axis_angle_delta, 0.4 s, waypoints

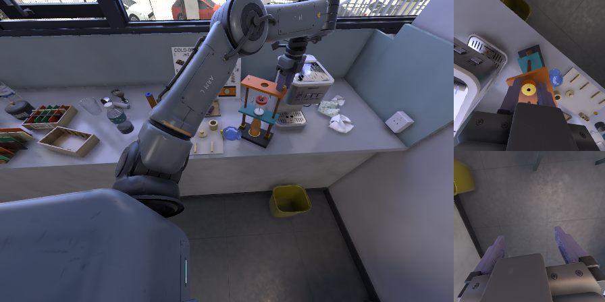R 530 -256 947, 0 0 -100, 0 -100 0, 94. L 512 631 1340, 0 0 -100, -94 -34 0, 35. Base. Head 81 55. Camera 172 71 1717, 9 57 -82, 99 -16 0

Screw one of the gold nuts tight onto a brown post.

right position: 0.0 0.0 0.0
left position: 0.1 0.0 -0.1; rotation: 0.00 0.00 1.00 47.6
base: 0.0 0.0 0.0
head: -0.1 0.0
